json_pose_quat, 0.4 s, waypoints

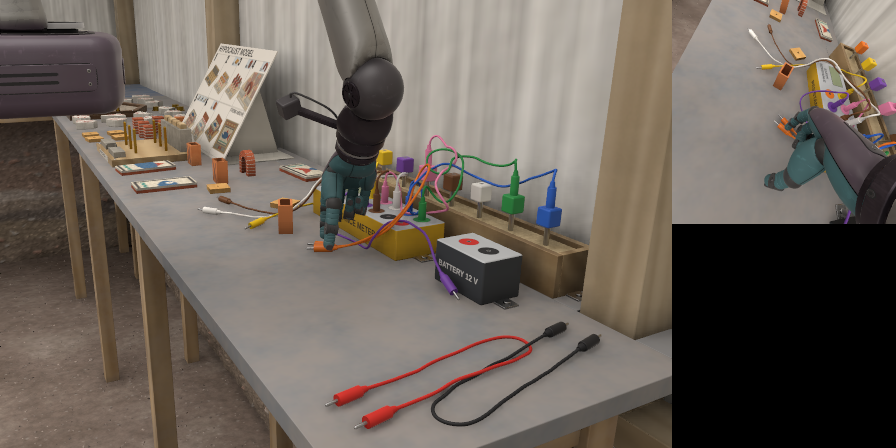R 423 -21 45, -23 -10 -97, 37 91 -18, 54, tips 15 -1 124, 15 94 125, 6 43 74, -10 41 66, -21 39 60. Base. Camera 28 -824 352, 43 85 -31, 89 -45 1
{"arm": {"position": [0.423, -0.021, 0.045], "rotation": [0.103, -0.196, -0.973, 0.071], "gripper": 0.054, "thumb": [0.015, -0.001, 0.124], "index": [0.015, 0.094, 0.125], "middle": [0.006, 0.043, 0.074], "ring": [-0.010, 0.041, 0.066], "little": [-0.021, 0.039, 0.060]}, "base": [0.000, 0.000, 0.000]}

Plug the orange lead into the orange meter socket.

{"arm": {"position": [0.425, -0.011, 0.045], "index": [0.015, 0.095, 0.125], "ring": [-0.010, 0.041, 0.065]}}
